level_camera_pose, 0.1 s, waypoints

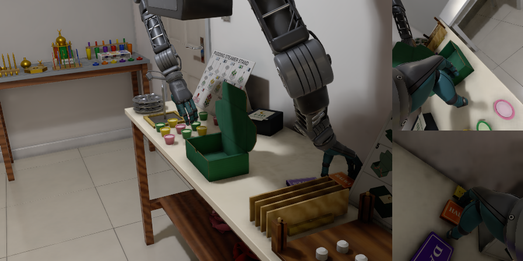R 403 608 1164, 2 100 -3, 96 -1 28, 76, tips 15 1 125, 21 92 126, 4 93 125, -12 93 122. L -69 500 1493, 17 97 17, -36 -10 93, 66, tips 15 -7 125, 21 -87 125, 4 -87 126, -13 -88 122. Base. Camera 1427, -2 35 94, 100 5 0
R601652541502600497596499528076t500500500i500500500m500500500r500500500 L483625623517597517464490593066t500500500i500500500m500500500r500500500 B500500500

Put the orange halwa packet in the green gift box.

L483625623516597517464490593066i500501500m500501500 B500500499
